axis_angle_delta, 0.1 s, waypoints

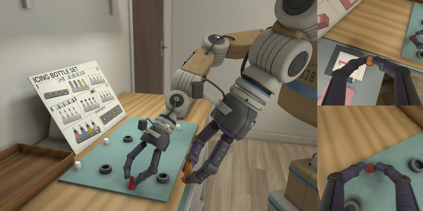R 638 -25 39, 61 35 -71, 50 -87 0, 21, tips 0 -19 146, 0 19 147. L 562 200 184, 54 -9 -84, -17 -99 -1, 12, tips 0 14 146, 0 -14 146. Base. Camera 700 559 425, -21 -93 -30, -98 22 0

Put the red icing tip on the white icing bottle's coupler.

right position: 0.1 0.0 -1.5; rotation: 0.17 -0.62 0.76 0.6; gripper: 1.1; thumb: 0.0 0.4 0.0; index: 0.0 -0.6 0.0
left position: 0.0 -0.1 0.0; gripper: 0.0; thumb: 0.0 -0.4 -0.2; index: 0.0 0.6 -0.2
base: 0.0 0.0 0.0
